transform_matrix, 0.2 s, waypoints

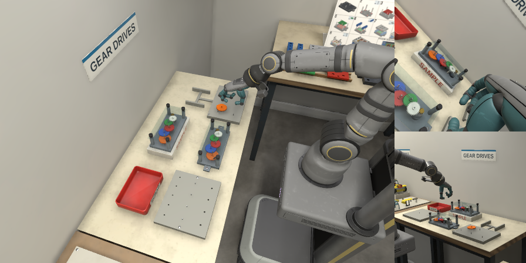R 414 -83 180, 3 0 -100, 100 1 3, 14, tips 14 20 90, 14 57 91, 5 36 62. Base. Camera 317 586 791, 21 -62 -75, -95 -31 -1
matrix: -0.006 0.999 0.033 0.414 1.000 0.005 0.002 -0.083 0.002 0.033 -0.999 0.180; gripper: 0.014; thumb: 0.014 0.020 0.090; index: 0.014 0.057 0.091; middle: 0.005 0.036 0.062
base: 0.000 0.000 0.000

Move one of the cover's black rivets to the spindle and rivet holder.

matrix: -0.004 0.999 0.037 0.414 1.000 0.004 -0.002 -0.092 -0.002 0.037 -0.999 0.179; gripper: 0.015; index: 0.014 0.058 0.091
